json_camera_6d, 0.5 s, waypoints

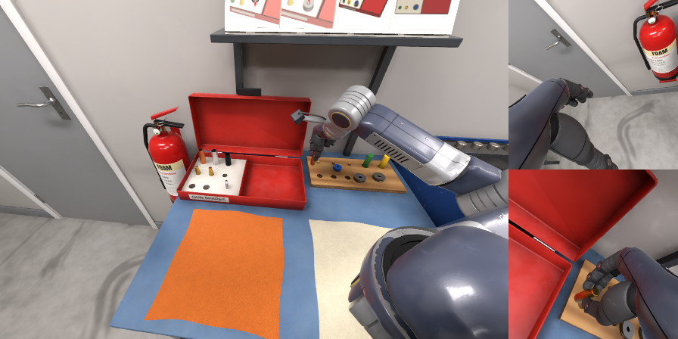R 197 -47 606, 0 74 67, 13 -67 74, 8, tips 15 35 124, 24 58 125, 6 57 125, -10 43 56, -22 42 51. L -480 -14 269, 0 74 67, 41 61 -68, 96, tips 15 12 123, 21 -106 124, 4 -106 125, -13 -107 122, -28 -104 102. Base. Head -24 42. Camera 1347, 0 -74 -67
{"right": {"position": [0.197, -0.047, 0.606], "rotation": [-0.992, -0.085, 0.097, 0.129, -0.665, 0.735], "gripper": 0.008, "thumb": [0.015, 0.035, 0.124], "index": [0.024, 0.058, 0.125], "middle": [0.006, 0.057, 0.125], "ring": [-0.010, 0.043, 0.056], "little": [-0.022, 0.042, 0.051]}, "left": {"position": [-0.480, -0.014, 0.269], "rotation": [0.914, -0.272, 0.301, 0.406, 0.612, -0.678], "gripper": 0.096, "thumb": [0.015, 0.012, 0.123], "index": [0.021, -0.106, 0.124], "middle": [0.004, -0.106, 0.125], "ring": [-0.013, -0.107, 0.122], "little": [-0.028, -0.104, 0.102]}, "base": [0.000, 0.000, 0.000], "head": [-0.418, 0.735]}

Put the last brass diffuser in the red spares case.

{"right": {"position": [-0.006, -0.054, 0.610], "rotation": [-0.993, -0.076, 0.086, 0.115, -0.667, 0.736], "gripper": 0.000, "thumb": [0.016, 0.047, 0.120], "index": [0.022, 0.051, 0.123], "middle": [0.006, 0.052, 0.123], "ring": [-0.010, 0.043, 0.055], "little": [-0.021, 0.042, 0.051]}, "left": {"position": [-0.480, -0.014, 0.269], "rotation": [0.914, -0.272, 0.301, 0.406, 0.612, -0.679], "gripper": 0.096, "thumb": [0.015, 0.012, 0.123], "index": [0.021, -0.106, 0.124], "middle": [0.004, -0.106, 0.125], "ring": [-0.013, -0.107, 0.122], "little": [-0.028, -0.104, 0.102]}, "base": [0.000, 0.000, 0.000], "head": [-0.417, 0.735]}
